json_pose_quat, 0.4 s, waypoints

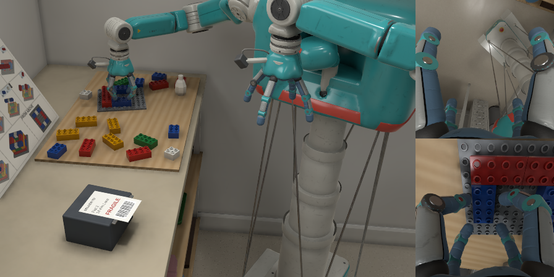R 160 -649 856, 0 -1 -100, -100 -2 0, 49, tips 0 -31 122, 32 0 123, 0 31 123, -32 0 122. L 354 -7 1090, 0 0 -100, 0 -100 0, 126, tips 0 73 123, 73 0 123, 0 -73 123, -73 0 123. Base. Camera 1184 359 1541, -72 -47 -51, -56 83 4
{"right": {"position": [0.160, -0.649, 0.856], "rotation": [0.004, 0.713, -0.701, 0.004], "gripper": 0.049, "thumb": [0.000, -0.031, 0.122], "index": [0.032, 0.000, 0.123], "middle": [0.000, 0.031, 0.123], "ring": [-0.032, 0.000, 0.122]}, "left": {"position": [0.354, -0.007, 1.090], "rotation": [0.000, -1.000, 0.000, 0.001], "gripper": 0.126, "thumb": [0.000, 0.073, 0.123], "index": [0.073, 0.000, 0.123], "middle": [0.000, -0.073, 0.123], "ring": [-0.073, 0.000, 0.123]}, "base": [0.000, 0.000, 0.000]}

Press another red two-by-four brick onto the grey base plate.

{"right": {"gripper": 0.069, "thumb": [0.000, -0.045, 0.125], "index": [0.051, 0.000, 0.125], "middle": [0.000, 0.046, 0.126], "ring": [-0.052, 0.000, 0.124]}}
